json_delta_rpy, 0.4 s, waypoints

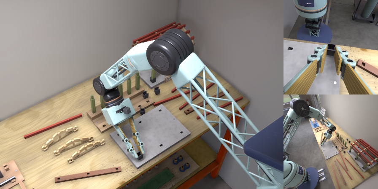R 602 219 44, -71 0 -70, 0 100 0, 22. Base. Camera -61 730 1379, 52 -41 -75, -60 -80 3

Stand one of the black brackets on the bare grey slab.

{"arm": {"position": {"x": -0.2, "y": 0.0, "z": -13.7}, "grip": 0.00}, "base": {"forward": 0.1, "left": 0.0, "turn_left": 0.0}}
